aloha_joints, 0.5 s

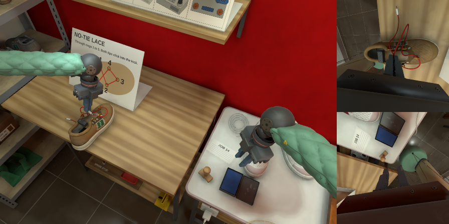R joints 106 81 -114 122 -77 78 102, 570 -431 196, -11 24 -96, -90 -44 0, 24. L joints 92 44 -105 105 99 -95 121, 691 214 136, -33 18 -93, 81 -46 -37, 3. Torso joints 662. Base. Camera 151 -287 928, 60 16 -79, 24 -97 -1
[1.598, 0.759, -1.829, 1.834, 1.727, -1.650, 2.115, 0.02, 1.859, 1.420, -1.986, 2.135, -1.348, 1.369, 1.777, 0.22, 0.662, 0.000, 0.000, 0.000]

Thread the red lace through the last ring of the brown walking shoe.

[1.590, 0.763, -1.850, 1.841, 1.713, -1.626, 2.118, 0.04, 1.861, 1.421, -1.985, 2.135, -1.347, 1.372, 1.777, 0.22, 0.660, 0.000, 0.000, 0.000]
